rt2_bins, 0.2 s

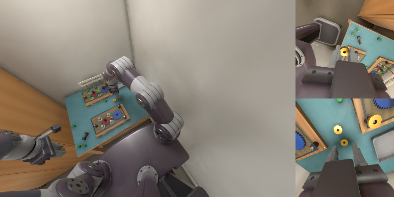R 536 -73 69, 0 0 -100, 97 -24 0, 44. L 247 292 247, 0 0 -100, 98 18 0, 27. Base. Camera 0 -36 766, 44 -28 -85, -54 -84 0

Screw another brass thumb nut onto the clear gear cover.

0 127 128 120 128 128 128 137 128 128 128 128 128 128 210 128 128 128
